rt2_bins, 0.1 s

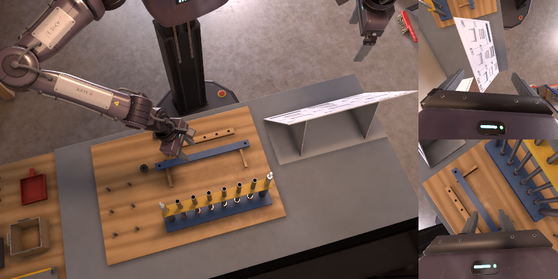R 422 -194 159, 26 29 -92, 76 -65 1, 46. L 464 298 475, 0 0 -100, -86 50 0, 110. Base. Camera 831 -284 1216, -36 15 -92, 45 89 -3

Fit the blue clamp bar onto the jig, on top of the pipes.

0 126 137 114 130 127 152 147 128 128 128 128 128 128 0 128 128 128
